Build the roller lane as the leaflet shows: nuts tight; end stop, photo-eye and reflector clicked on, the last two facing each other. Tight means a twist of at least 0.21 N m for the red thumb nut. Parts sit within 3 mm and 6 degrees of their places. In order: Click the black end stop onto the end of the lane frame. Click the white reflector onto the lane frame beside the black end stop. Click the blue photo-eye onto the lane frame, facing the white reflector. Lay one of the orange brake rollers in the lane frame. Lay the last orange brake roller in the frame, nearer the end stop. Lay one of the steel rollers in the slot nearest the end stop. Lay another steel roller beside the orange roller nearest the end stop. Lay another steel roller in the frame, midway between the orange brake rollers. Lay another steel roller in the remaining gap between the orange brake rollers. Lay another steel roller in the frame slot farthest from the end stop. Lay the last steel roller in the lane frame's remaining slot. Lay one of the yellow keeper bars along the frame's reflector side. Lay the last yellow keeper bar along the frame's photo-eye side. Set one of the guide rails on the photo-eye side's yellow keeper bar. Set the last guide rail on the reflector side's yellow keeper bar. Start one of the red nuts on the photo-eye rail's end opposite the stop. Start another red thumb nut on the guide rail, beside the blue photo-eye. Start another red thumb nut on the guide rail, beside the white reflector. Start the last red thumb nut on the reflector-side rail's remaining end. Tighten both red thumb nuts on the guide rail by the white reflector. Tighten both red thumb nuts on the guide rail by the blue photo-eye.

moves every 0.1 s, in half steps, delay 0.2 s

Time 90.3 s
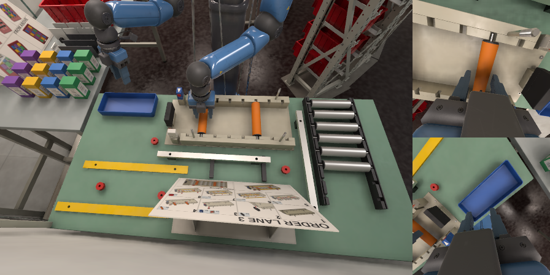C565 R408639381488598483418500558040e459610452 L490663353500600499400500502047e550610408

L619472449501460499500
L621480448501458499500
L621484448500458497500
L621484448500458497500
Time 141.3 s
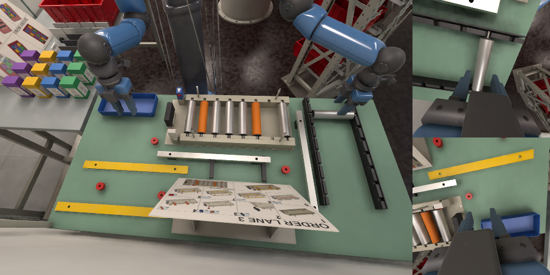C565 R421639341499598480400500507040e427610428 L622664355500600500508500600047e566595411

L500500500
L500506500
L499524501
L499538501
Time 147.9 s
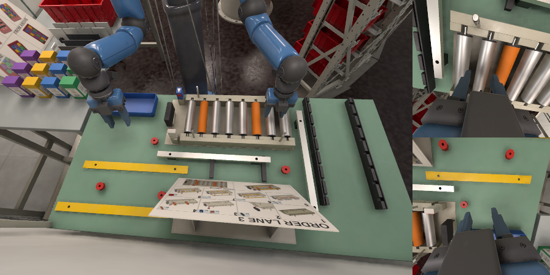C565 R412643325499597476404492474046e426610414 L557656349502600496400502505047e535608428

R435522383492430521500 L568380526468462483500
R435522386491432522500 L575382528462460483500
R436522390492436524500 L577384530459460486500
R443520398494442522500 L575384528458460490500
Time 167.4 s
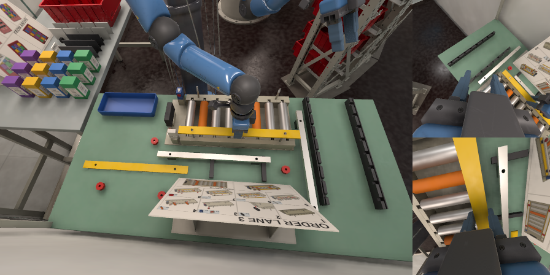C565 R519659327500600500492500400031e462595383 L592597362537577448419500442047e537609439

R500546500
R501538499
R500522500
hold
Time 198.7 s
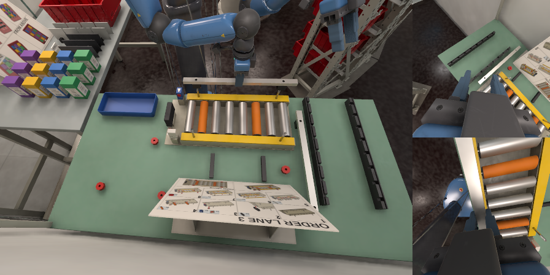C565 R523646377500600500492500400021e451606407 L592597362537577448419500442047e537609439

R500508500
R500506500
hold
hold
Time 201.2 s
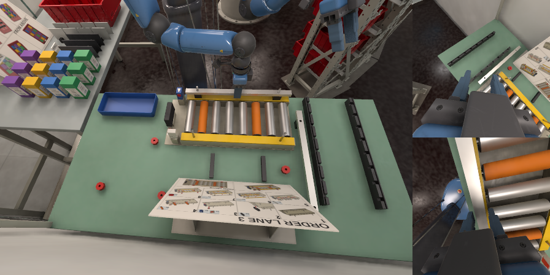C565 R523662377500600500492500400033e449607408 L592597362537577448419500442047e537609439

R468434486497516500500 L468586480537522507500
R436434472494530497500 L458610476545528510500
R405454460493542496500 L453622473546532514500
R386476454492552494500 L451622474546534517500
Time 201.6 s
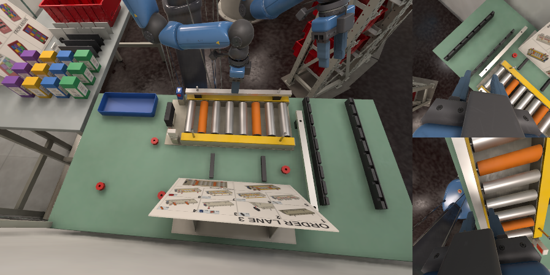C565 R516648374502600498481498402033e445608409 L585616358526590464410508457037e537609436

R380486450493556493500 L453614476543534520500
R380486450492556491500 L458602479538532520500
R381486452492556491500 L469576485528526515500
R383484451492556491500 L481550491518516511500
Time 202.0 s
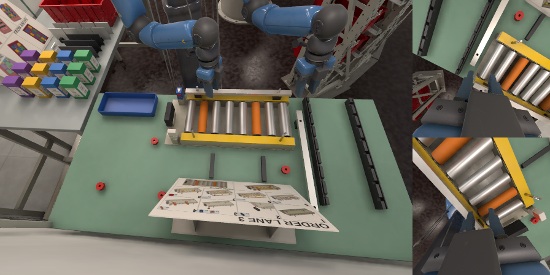C565 R491644362506599491443496418033e428610416 L575642352506599492401504484036e540607427

R388482454493552490500 L492524497508508506500
R400482460495546491500 L497506500
R423486470495536494500
R448492480496524496500
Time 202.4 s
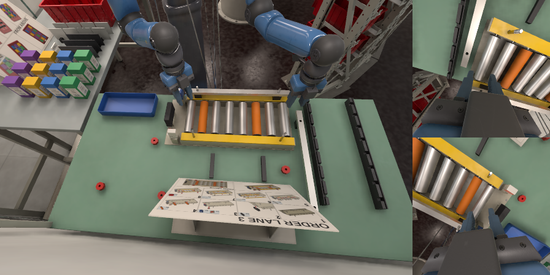C565 R467640352509598484416499446033e422610425 L573649351500600500400500492036e541606423

R473498489499512499500
hold
hold
R500500500
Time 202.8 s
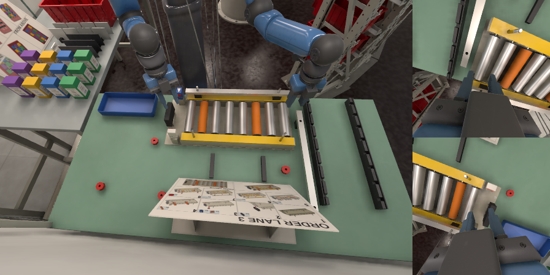C565 R460639349509598481410500456033e422610428 L572649351500600500400500492036e541606423

B500501499
B504508493
B511521483
B519534472
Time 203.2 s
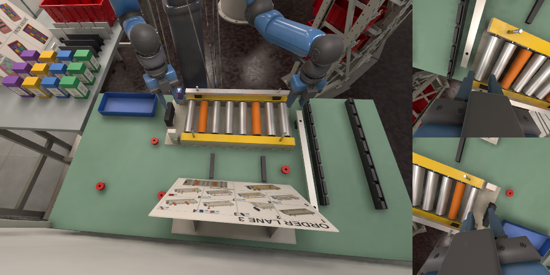C565 R460639349509598481410500457033e423610428 L572649350501600500400501493036e542606422

B523542466
B524545464
B522541466
B518532473
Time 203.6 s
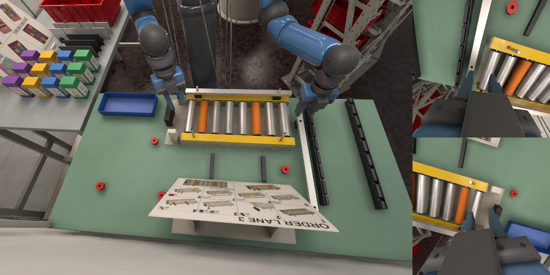C565 R470639346507598480406500466033e440610428 L582649336500600500400500502036e558606411

B510518484
hold
hold
hold
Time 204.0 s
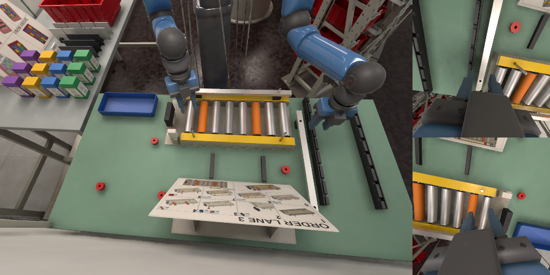C565 R475639343505598480404499471033e449610427 L587650327500600500400500508036e566606404

R501498501
hold
hold
hold
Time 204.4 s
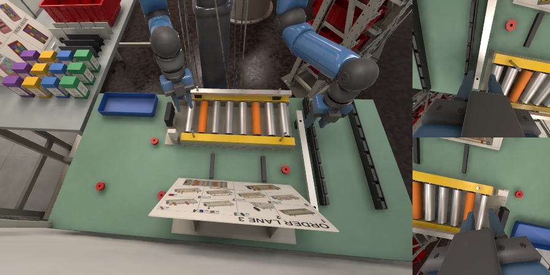C565 R473639344506598480404500471033e449610428 L585649328501600500400501508036e565606404

hold
hold
hold
L499516501
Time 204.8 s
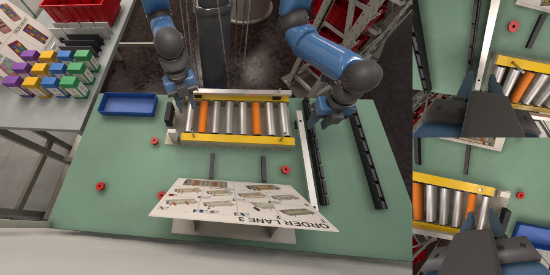C565 R474639344506598480404500471033e449610428 L585649328500600500400500508036e566606404

L497532500
L497528500
L499514499
L499506501
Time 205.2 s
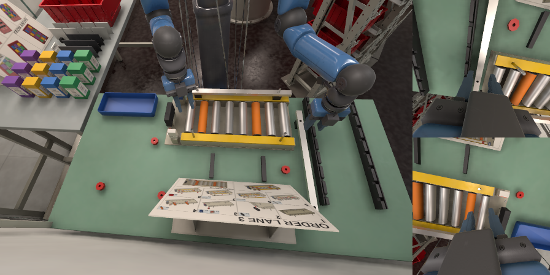C565 R474639344506598480404500471033e449610428 L585654328500600500400500508036e565606405

hold
hold
hold
L501500499
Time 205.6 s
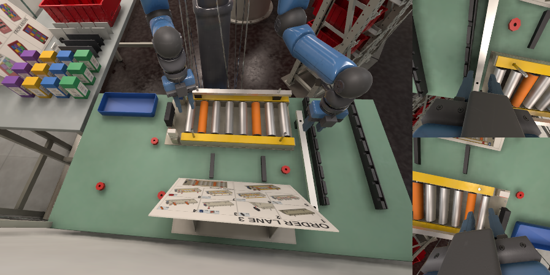C565 R474639344506598480404500471033e449610428 L584654328500600500400500508036e565607405

hold
hold
hold
L498504480
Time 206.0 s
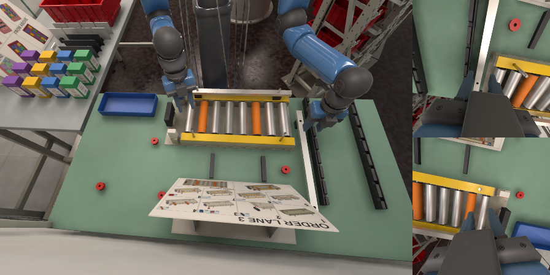C565 R474639344506598480404500471033e449610428 L585655328500600500400500508036e565606405

L496510455
L494518429
L493528411
L494540418
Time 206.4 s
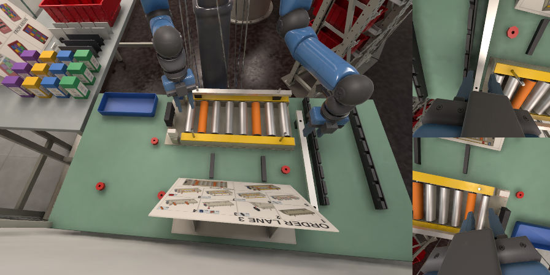C565 R474639344506598480404500471033e449610428 L584657319500600500400500508036e566603397

L494552438
L497554467
L499550490
L500546500
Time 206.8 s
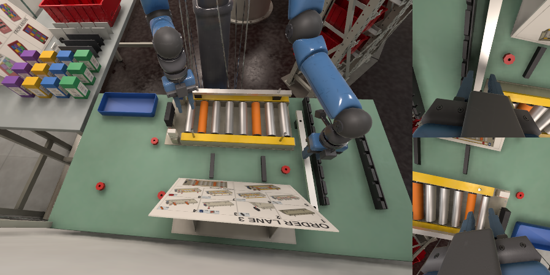C565 R474639344506598480404500471033e449610428 L583668305500600501400500508036e568596382

L500536503
L500520500
hold
L500500500
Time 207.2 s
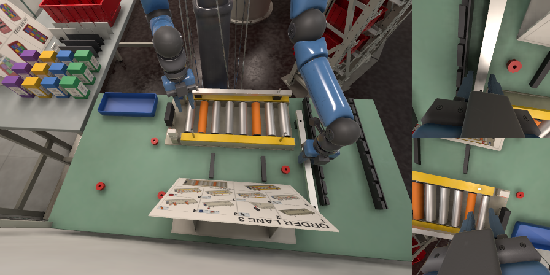C565 R474639344506598480404500471033e449610428 L583676305500600500400500508036e568595380

hold
L500500500500500500475
L500498500
hold
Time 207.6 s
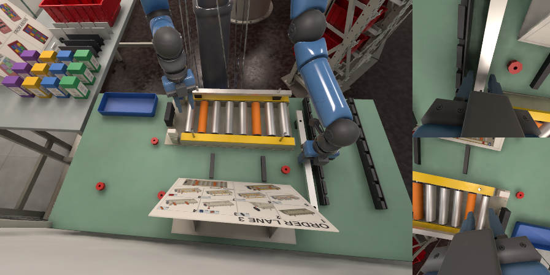C565 R474639344506598480404500471033e449610428 L583676305500600500400500508036e568595380

hold
hold
hold
hold
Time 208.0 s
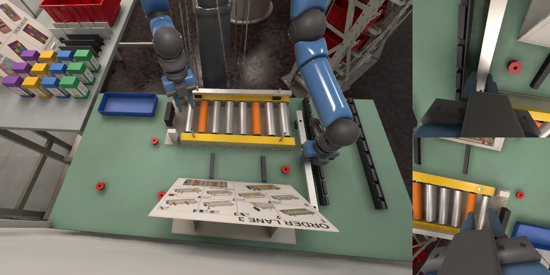C565 R474639344506598480404500471033e449610428 L583676305500600500400500508022e568595380

hold
hold
L500500500
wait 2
L500474500
L500444500
L500410500499502501500
L500390508496504501500
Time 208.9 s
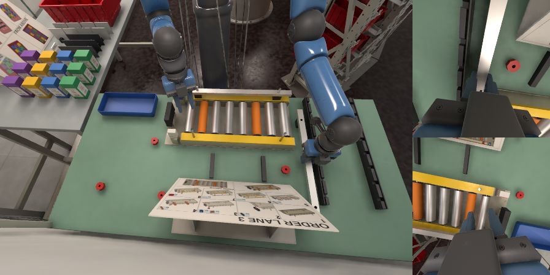C565 R474639344506598480404500471033e449610428 L583670304500600500400500508022e568596382

L499398525486510500500
L497418544476516501500
L492436559467522500500
L483460576459534497500
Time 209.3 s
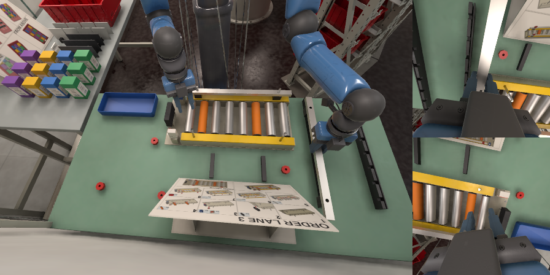C565 R474639344506598480404500471033e449610428 L583648310500599489401501515022e566602394

L463478581458546490500
L434484573467554482500
L406488558478558477500
L388492541490560474500
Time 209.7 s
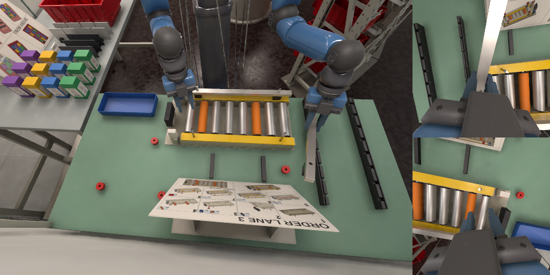C565 R474639344506598480404500471033e449610428 L574642326498592461412518545022e560610424

L382494528498560472500
L380494518507562472500
L384492507514562474500
L393490496523558478500
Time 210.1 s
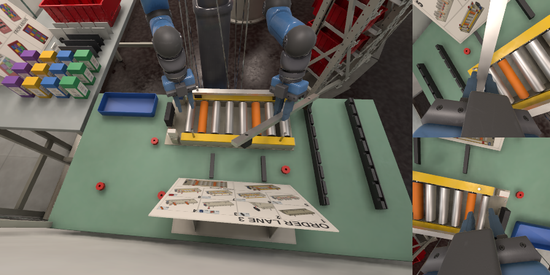C565 R474639344506598480404500471033e449610428 L548640333499591459449535578022e559610432

L401492485533556483500
L413492474543552487500
L429496471543542493500
L450510476533530497500
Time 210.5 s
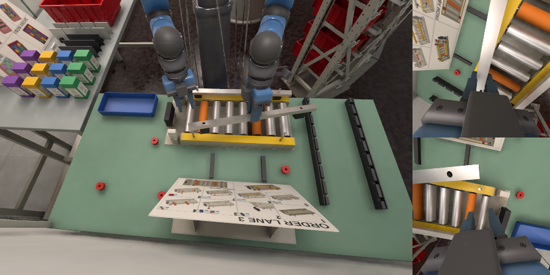C565 R474639344506598480404500471033e449610428 L526639330500599483492517598022e552608411

L471522486520518498500
L489518497
L499508501
L501502501
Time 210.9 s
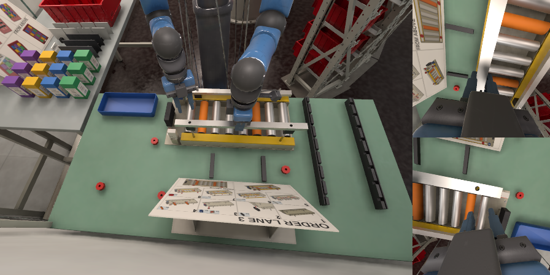C565 R474639344506598480404500471033e449610428 L519643326500600500508500600022e547604399

L501500501
L500500500
hold
hold
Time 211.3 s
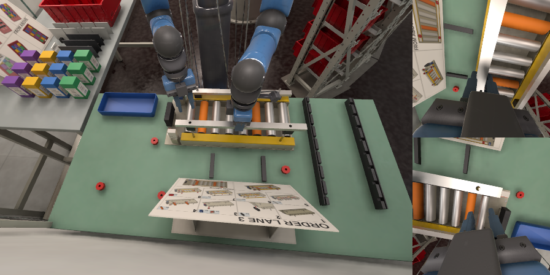C565 R474639344506598480404500471033e449610428 L519643327500600500508500600022e547604399

hold
L501500501
L500504503501500501500
L499508501
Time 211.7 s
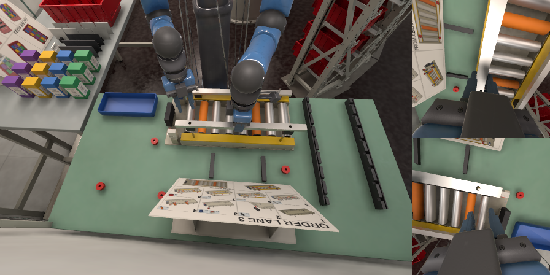C565 R474639344506598480404500471033e449610428 L519643326500600500508500600022e547604399

L500508500
L500508500
L500508500
L500508500
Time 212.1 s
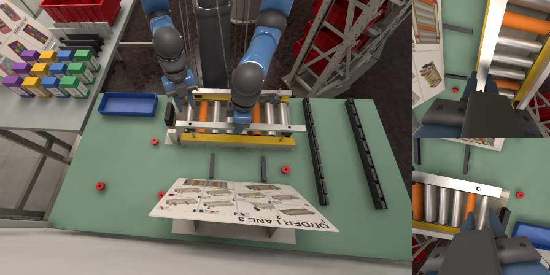C565 R474639344506598480404500471033e449610428 L519646326499600500508500600022e547604399

L501508501
L501508501
hold
L500504500
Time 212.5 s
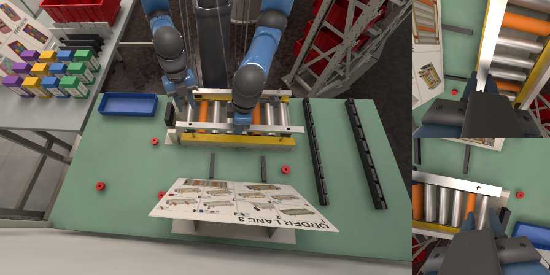C565 R474639344506598480404500471033e449610428 L519647327498600500507500600022e548604400

hold
hold
L499494501
L499486501
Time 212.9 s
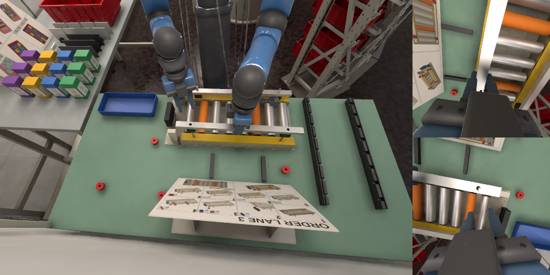C565 R474639344506598480404500471033e449610428 L519647326498600500507500600022e548604400

L500482500499502496500
L500486500
L500490500500500500500
hold
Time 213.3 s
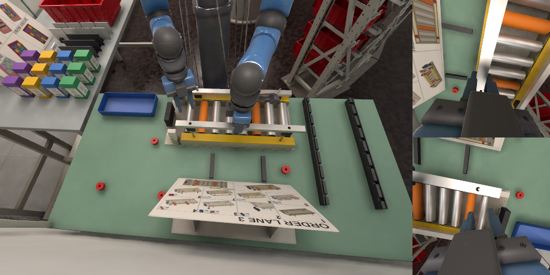C565 R474639344506598480404500471033e449610428 L519645327501600500508500600022e547604399

hold
hold
hold
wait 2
L500500503
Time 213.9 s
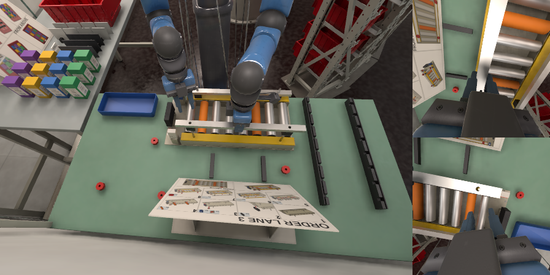C565 R474639344506598480404500471033e449610428 L519644327500600500508500600022e547604399

L500504503
L500508500
L500508500
L500508500
L499510501
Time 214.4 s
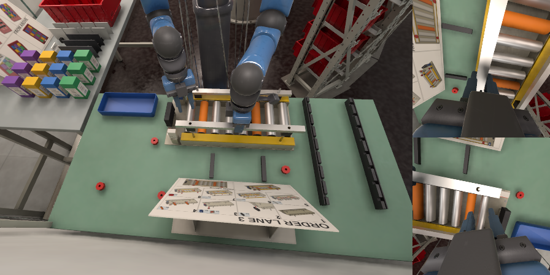C565 R474639344506598480404500471033e449610428 L519646327500600500508500600022e547604400

hold
L501502501
hold
L500498500
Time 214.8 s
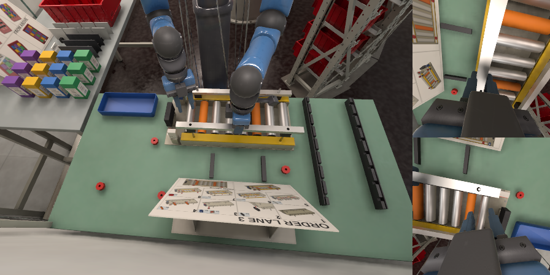C565 R474639344506598480404500471033e449610428 L519648327500600500508500600022e547604400

hold
L500508500
L500524500
L501536501
L500542503
